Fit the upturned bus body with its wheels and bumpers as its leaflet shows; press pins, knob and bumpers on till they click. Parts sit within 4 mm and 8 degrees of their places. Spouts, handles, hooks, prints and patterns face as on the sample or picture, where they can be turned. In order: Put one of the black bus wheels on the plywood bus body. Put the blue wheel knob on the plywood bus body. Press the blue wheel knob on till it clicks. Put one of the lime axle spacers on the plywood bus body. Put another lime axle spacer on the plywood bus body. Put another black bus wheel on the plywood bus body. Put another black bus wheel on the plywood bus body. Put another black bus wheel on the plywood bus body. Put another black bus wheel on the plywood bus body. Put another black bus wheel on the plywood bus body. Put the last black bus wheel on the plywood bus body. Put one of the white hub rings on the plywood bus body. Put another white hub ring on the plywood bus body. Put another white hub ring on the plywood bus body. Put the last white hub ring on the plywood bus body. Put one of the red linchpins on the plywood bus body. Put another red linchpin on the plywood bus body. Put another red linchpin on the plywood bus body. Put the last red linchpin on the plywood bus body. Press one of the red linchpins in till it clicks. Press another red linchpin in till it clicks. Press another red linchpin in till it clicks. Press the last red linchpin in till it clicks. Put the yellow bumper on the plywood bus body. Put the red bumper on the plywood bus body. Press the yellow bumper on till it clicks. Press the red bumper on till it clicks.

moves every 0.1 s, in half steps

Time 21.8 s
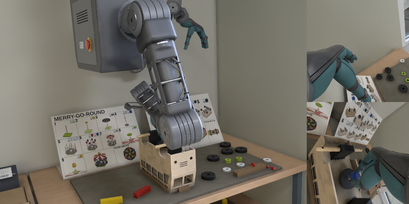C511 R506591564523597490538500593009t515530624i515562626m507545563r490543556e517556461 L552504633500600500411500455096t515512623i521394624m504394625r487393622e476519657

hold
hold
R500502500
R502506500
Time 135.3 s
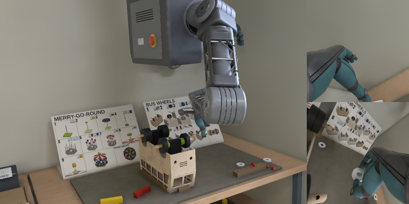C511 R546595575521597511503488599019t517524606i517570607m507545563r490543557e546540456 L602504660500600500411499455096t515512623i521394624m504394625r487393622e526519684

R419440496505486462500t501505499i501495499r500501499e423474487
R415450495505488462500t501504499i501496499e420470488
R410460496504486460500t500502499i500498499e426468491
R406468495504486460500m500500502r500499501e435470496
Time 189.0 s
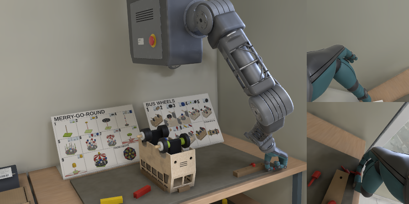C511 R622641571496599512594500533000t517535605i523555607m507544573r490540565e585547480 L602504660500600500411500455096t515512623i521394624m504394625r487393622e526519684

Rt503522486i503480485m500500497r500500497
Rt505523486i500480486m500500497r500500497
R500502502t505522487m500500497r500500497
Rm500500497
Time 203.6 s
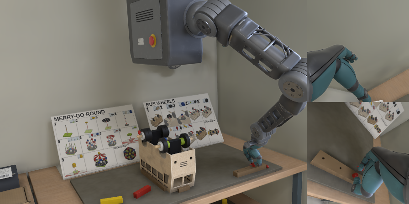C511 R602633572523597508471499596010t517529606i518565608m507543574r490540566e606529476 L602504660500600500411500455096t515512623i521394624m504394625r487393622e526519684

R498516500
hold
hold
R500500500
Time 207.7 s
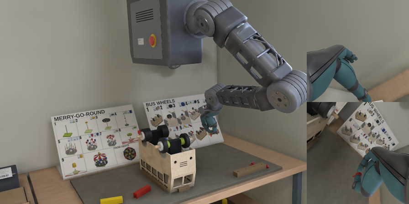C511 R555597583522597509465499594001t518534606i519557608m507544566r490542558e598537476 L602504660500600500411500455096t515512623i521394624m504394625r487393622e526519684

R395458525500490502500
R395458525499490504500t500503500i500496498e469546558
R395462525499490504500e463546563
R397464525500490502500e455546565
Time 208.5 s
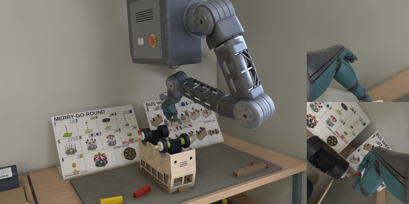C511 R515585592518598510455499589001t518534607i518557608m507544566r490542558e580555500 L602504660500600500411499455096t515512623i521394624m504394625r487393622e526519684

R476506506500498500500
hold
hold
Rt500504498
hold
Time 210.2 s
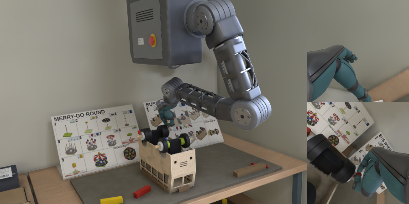C511 R513590593521597514454497589001t517535607i518557608m507544566r490542559e577556500 L602504660500600500411500455096t515512623i521394624m504394625r487393622e526519684

R500506498
R500508498m500500499r500500499
R499508498t500504498i501495497
R500510500500500500500t500505498i501494497m500501498r500500498
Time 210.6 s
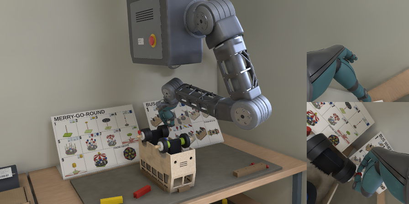C511 R513591593521597514454497589001t517535606i518557608m507544565r490542558e577556499 L602504660500600500411500455096t515512623i521394624m504394625r487393622e526519684

R500510500t500506498
Rt501507497i501493496
Rt501503499i501496498m500500499r500501499
Rt501501500i500499501
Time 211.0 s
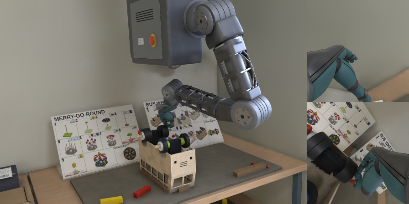C511 R513592593521597514454497589000t518539604i519552605m507545563r490543556e577556499 L602504660500600500411500455096t515512623i521394624m504394625r487393622e526519684

Rt500500502i500499503m499498511r500498510
Rt500502502r500497510
Rt500503501
Rt500504500m500501503
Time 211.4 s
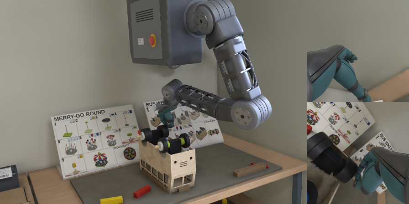C511 R513592593521597514454497589000t518540607i519552608m506543574r490540565e577556499 L602504660500600500411500455096t515512623i521394624m504394625r487393622e526519684

Rt500503498i500496498m500501500
Rt501505497i501493496m500500497r500500497
Rt501507496i502492495
Rt501508496i502492495m500500497r500500497
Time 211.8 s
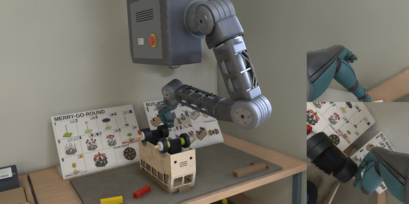C511 R513592593521597514454497589000t518540606i520551608m506543572r490540564e577556499 L602504660500600500411500455096t515512623i521394624m504394625r487393622e526519684

Rt501509495i501492495m500500497r500500497
Rt501508495m500500497r500500497
Rt502508495m500500497
Rr500500497
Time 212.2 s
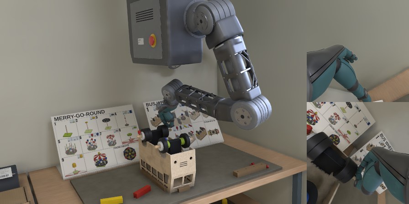C511 R513592593521597514454497589000t517541606i519550607m506543568r490540560e577556499 L602504660500600500411500455096t515512623i521394624m504394625r487393622e526519684

R513486507t502505496i501496496r500500499
R530470518498496500500t501496498i500506499m500500502r500500503
R545490532493488502500t501489500i499514500r500499506
R545532540489478503500t500487502i498515501
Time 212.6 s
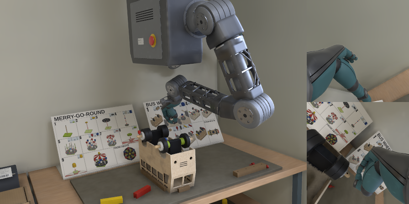C511 R518589596520597513451498587000t518537605i519555606m506543569r490540562e581554502 L602504660500600500411500455096t515512623i521394624m504394625r487393622e526519684

R536572536484472504500m500500502r500500504
R520594526482468508500t500496501m500500505
R511604513479466511500
R508606508480466514500t500500499
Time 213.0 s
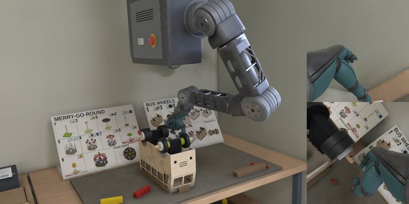C511 R523607601513599504433506574012t517528607i517566608m506543573r490540566e589551512 L602504660500600500411500455096t515512623i521394624m504394625r487393622e526519684

R507608506483472518500
R503612503483478525500i500499500
R502596499488488524500t500501500
R501568496496496517500
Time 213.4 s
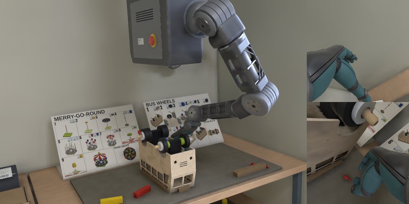C511 R523629601499600494421503561011t517528606i517566608m506543574r490540566e591549521 L602504660500600500411500455096t515512623i521394624m504394625r487393622e526519684

R498536493
R497514495
R498502500
hold
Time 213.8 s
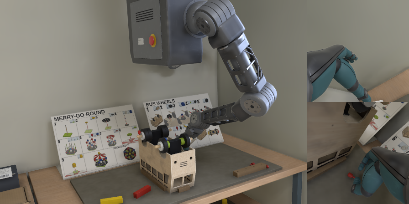C511 R523633601496600494421500561011t517529606i517566608m506543574r490540566e590550521 L602504660500600500411500455096t515512623i521394624m504394625r487393622e526519684

hold
hold
R493512494500508502500
R486524488500514502500e485510486
R485530486
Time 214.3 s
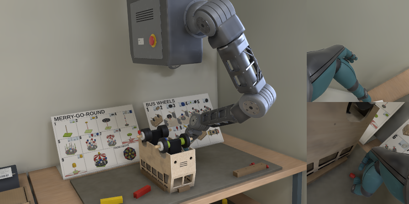C511 R522636600494600494424500565011t517529606i517566608m506543574r490540566e589551520 L602504660500600500411500455096t515512623i521394624m504394625r487393622e526519684

R490528491500504500500
R497522497
R498514500
hold
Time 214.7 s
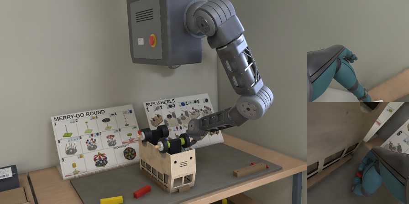C511 R520640598494600494425500566011t517529606i517566608m506543574r490540566e586552520 L602504660500600500411500455096t515512623i521394624m504394625r487393622e526519684

R500502500
hold
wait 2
Rt500504500i500495500
hold
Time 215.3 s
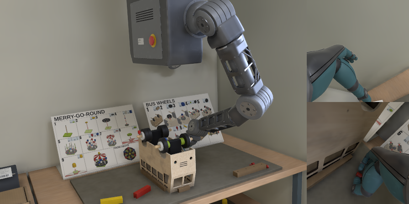C511 R520640598494600494425500566010t517529606i517565608m506543574r490540566e586552520 L602504660500600500411500455096t515512623i521394624m504394625r487393622e526519684

Ri501495500
Rt500502500i501495500
Ri501495500
Rt500502500i500495500
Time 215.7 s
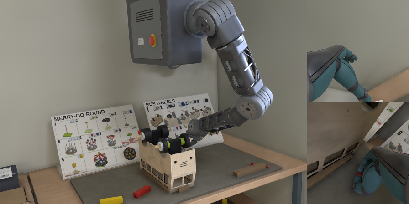C511 R520640598494600494425500566003t517533606i519559608m506543574r490540566e586552520 L602504660500600500411500455096t515512623i521394624m504394625r487393622e526519684

Rt500503500i500497500
Rt500501499i500498499
Rt501506496i502493495m500500497r500501498
Rt502511493i503488492r500500497
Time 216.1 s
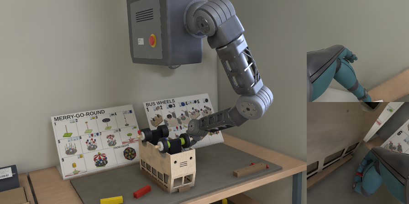C511 R520640598494600494425500566001t517534606i519557608m506543574r490540566e586552520 L602504660500600500411500455096t515512623i521394624m504394625r487393622e526519684

Rt502512493m500500497
R500502502t501513494i502487493m500500497r500500497
Rm500500497r500500497
Rm500500497
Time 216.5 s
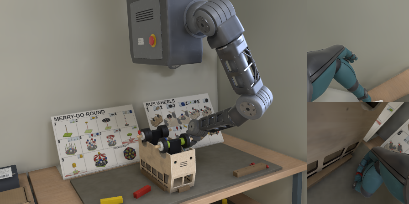C511 R520641599494600494425500566000t517536605i520556607m506543569r490540562e586552520 L602504660500600500411500455096t515512623i521394624m504394625r487393622e526519684

Rm500500497r500500497
R500502498
Rt502512494m500500497r500501497
hold
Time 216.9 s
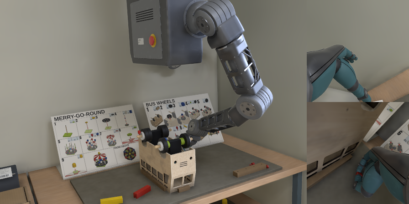C511 R520641599494600494425499566000t517536605i520555608m506543566r490541558e586552520 L602504660500600500411500455096t515512623i521394624m504394625r487393622e526519684

Rm500500497r500501498
R500498500
R500474500
R502450500499502504500t503512494m500501499r500501499
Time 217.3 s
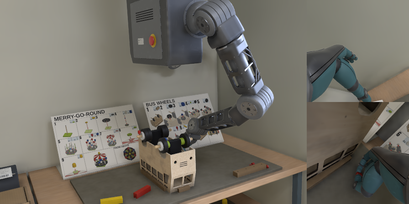C511 R520637598494600494425499566000t517536605i520555608m506543563r490542557e587552519 L602504660500600500411500455096t515512623i521394624m504394625r487393622e526519684

R506444500492504515500
R511454499483508525500
R515462500478510530500
R515466500478510531500
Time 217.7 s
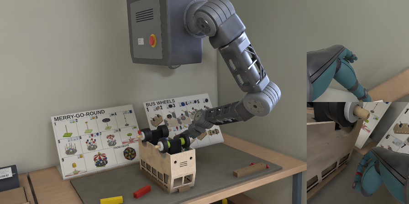C511 R522628598477596484430495571000t518535606i520555608m506544563r490542556e592549518 L602504660500600500411500455096t515512623i521394624m504394625r487393622e526519684

R515470498479510532500
R515474498479510532500
R516478496478510531500
R516478496479510532500
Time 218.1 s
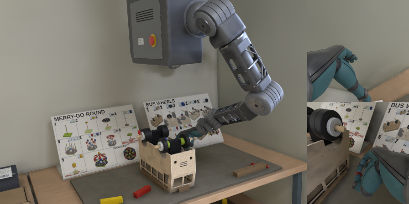C511 R524622597455585472436491577000t518535606i520555608m506544563r490542556e594548518 L602504660500600500411500455096t515512623i521394624m504394625r487393622e526519684

R516478496479510532500
R514480493479510532500
R514482493478510531500
R516482494478510531500
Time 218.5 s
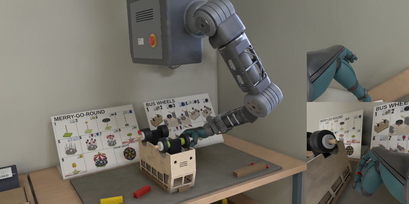C511 R527617595436568465444490582000t518535606i520555608m506544563r490542556e592549516 L602504660500600500411500455096t515512623i521394624m504394625r487393622e526519684

R518482494479510532500e496502501
R516482494480510530500
R516484494480508530500
R514484493479508532500
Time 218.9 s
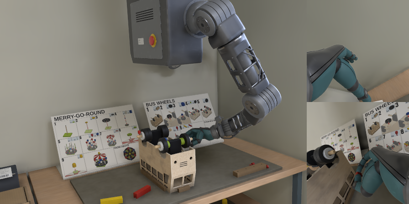C511 R529613594421547461452491587000t518535606i520555608m506544563r490542556e591550516 L603504660500600500411500455096t515512623i521394624m504394625r487393622e526519684

R512482493479510532500
R515482491478510531500
R515482489478510530500
R511480490478510530500
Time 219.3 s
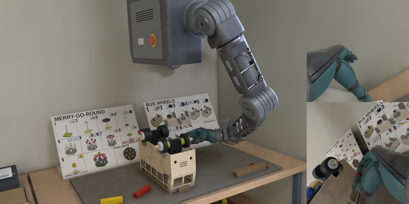C511 R532608592410522462460495592000t518535606i520555608m506544563r490542556e588552515 L602504660500600500411500455096t515512623i521394624m504394625r487393622e526519684

R509478490479510532500
R504476491479510532500
R498474493479510532500
R492474492480508530500e492506483
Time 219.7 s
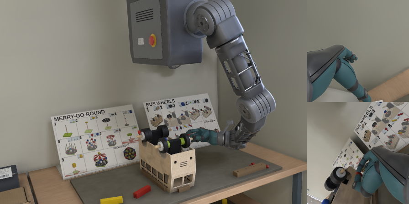C511 R532602591406496467467501594000t518535606i520555608m506544563r490542556e585553513 L602504660500600500411500455096t515512623i521394624m504394625r487393622e526519684

R489478495483506525500e493504486
R488484497488504515500e492502490
R492492500494502509500e491502494
R496498499e497500497
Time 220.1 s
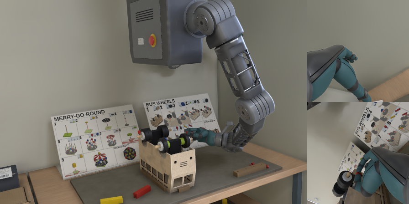C511 R530599590406484470469504595000t518535606i520555608m506544563r490542556e583554510 L602504660500600500411500455096t515512623i521394624m504394625r487393622e526519684

hold
hold
R477470502494500492500
R454440503487500486500
